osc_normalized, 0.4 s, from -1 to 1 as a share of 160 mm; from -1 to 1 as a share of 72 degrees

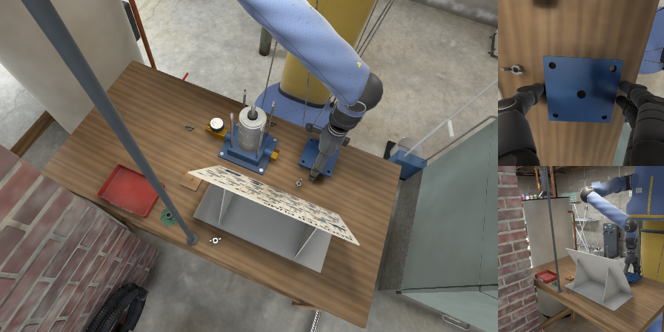R 630 162 27, 0 0 -100, -100 2 0, 134, tips 0 -79 176, 15 78 178, -15 78 178. Base. Camera 1148 63 900, -40 -11 -91, -39 92 6

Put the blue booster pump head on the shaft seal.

[0.000, 0.000, 0.000, 0.000, 0.000, 0.000, -0.40, 0.000, 0.091, 0.000, 0.000, -0.090, 0.002, 0.000, -0.090, 0.002, 0.000, 0.000, 0.000]
